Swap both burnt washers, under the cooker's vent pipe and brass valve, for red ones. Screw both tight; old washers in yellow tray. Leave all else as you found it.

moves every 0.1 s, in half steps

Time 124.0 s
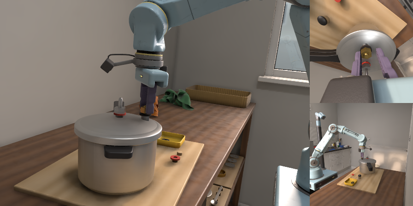C512 R497539409500600500534500406032e574462402

R502500499500502500500
hold
R500500500500500500468
hold
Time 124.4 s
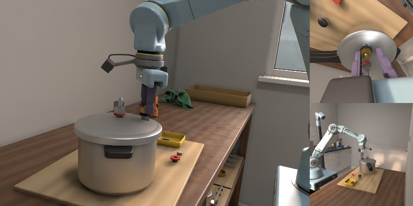C512 R497539409500600500532500405030e575461402

hold
hold
hold
hold
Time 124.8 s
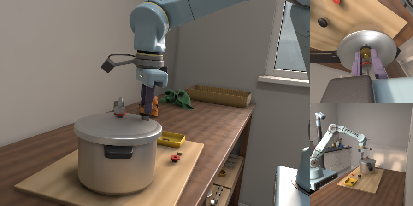C512 R497539409500600500532500405020e574461402

hold
R497500500500484500500
R497500500500460500500
R493500497502432499500
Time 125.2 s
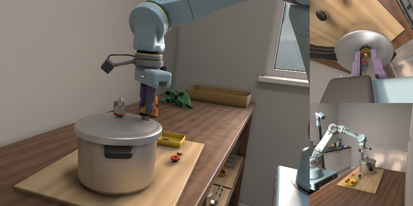C512 R497539409500600500552500414020e574461403

R492500496502406499500
R494500495502390499500
R494500492502386499500
R497500492503388500500
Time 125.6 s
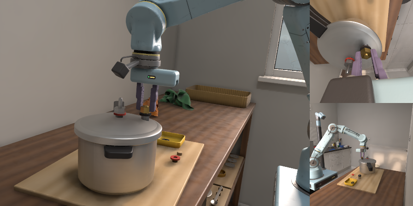C512 R496539407500600499598500480020e573461409

R497500492503388500500
R500500493503392500500
R501500492503392500500
R503500493503390500500
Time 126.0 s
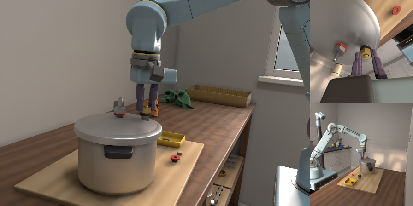C512 R496539405501600500581500559020e572460414

R504500495503390500500
R505500497503392500500
R506500498501392502500
R507500500501392502500
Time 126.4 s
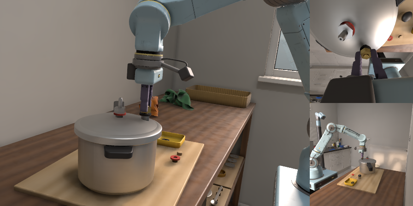C512 R498539404501600499511501599020e572460419

R507500500504390502500
R507500503502390503500
R505500504501394502500
R505500507501396502500
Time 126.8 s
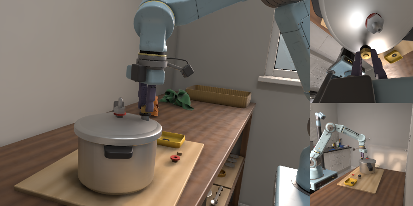C512 R500539404501600500435501576020e573459424

R503500508501396502500
R503500508501396502500
R501500509501396502500
R500500510501396502500
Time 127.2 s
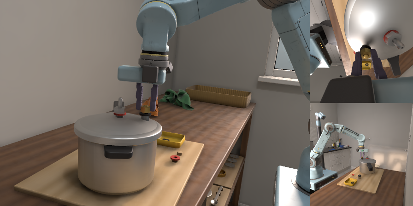C512 R501539406501600500400501506020e573459429

R497500510502396503500e500500517
R496500508501396502500e499502516
R496500508501404502500
R495502506501422502500
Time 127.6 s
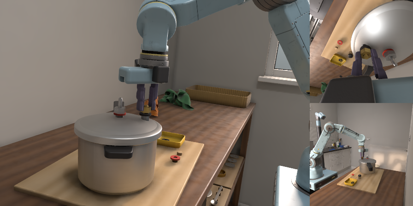C512 R500539408501600500422500437020e572460433

R495502503501448502500
R497502502501474502500
hold
hold
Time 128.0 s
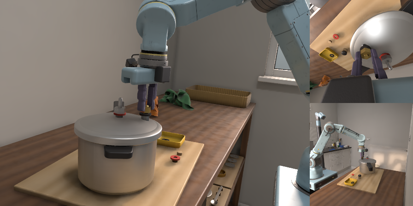C512 R500539408500600500435500424020e572460435

R498502501501500502512
hold
hold
R499500498
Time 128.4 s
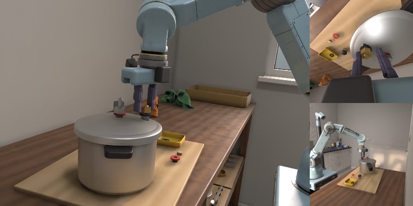C512 R500539408500600500435500424032e572460435

R500500497500502500500
R504500499498520501500
R510500500498544501500
R512500499500572500500
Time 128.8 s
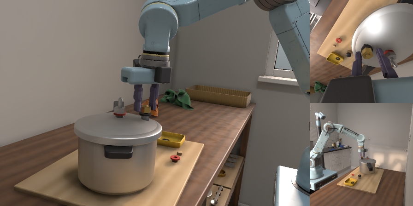C512 R501539408500600500419500441032e573459434

R509500491499592498500
R504500488498602501500
R502500486498604501500
R500498486500604500500
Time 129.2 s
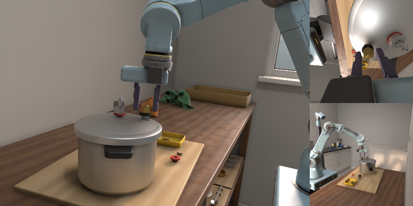C512 R502539406500600500401500515032e575458429

R495500486500604500500
R494500487500604500500
R492500489497604500500
R489500491498604501500
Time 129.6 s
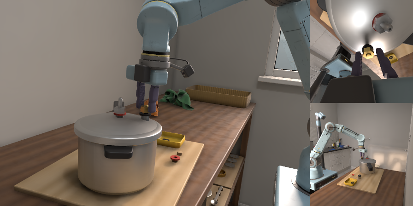C512 R501539403500600500441500581032e574458423

R485500493500606500500
R487500495499606498500
R486500498499608498500
R487500502500610500500
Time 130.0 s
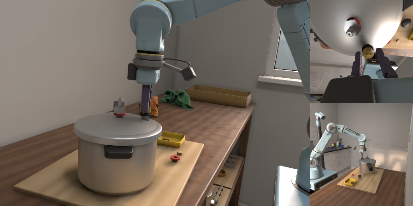C512 R497539402500600500519500598032e573460418

R486502505500610500500
R486500508498610501500
R488500511498610501500
R494500512498612501500
